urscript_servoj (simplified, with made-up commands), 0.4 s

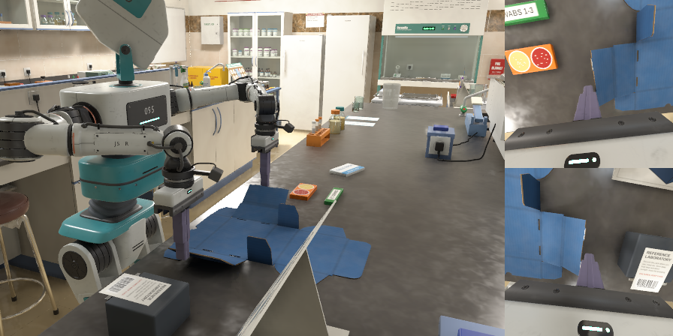R joints 107 62 -108 99 98 -86 36, 462 -346 75, 0 0 -100, -1 -100 0, 0. L joints 100 41 -98 102 97 -86 60, 462 178 76, 0 -1 -100, 0 -100 1, 0. Torso joints 386. Base. Camera 938 -1097 544, -36 89 -29, 93 38 0
right: servoj([1.8693, 1.0813, -1.8844, 1.7295, 1.7065, -1.5019, 0.6285])
right: rq_move(255)
left: servoj([1.7387, 0.7152, -1.7114, 1.7761, 1.6897, -1.5069, 1.0447])
left: rq_move(255)
set_torso([0.386])
set_base([0.000, 0.000, 0.0000])

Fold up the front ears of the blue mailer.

right: servoj([1.8816, 1.2691, -1.9420, 2.0448, 1.6219, -1.4658, 0.7634])
right: rq_move(254)
left: servoj([1.7195, 0.8090, -1.7572, 2.0780, 1.6230, -1.4472, 1.2529])
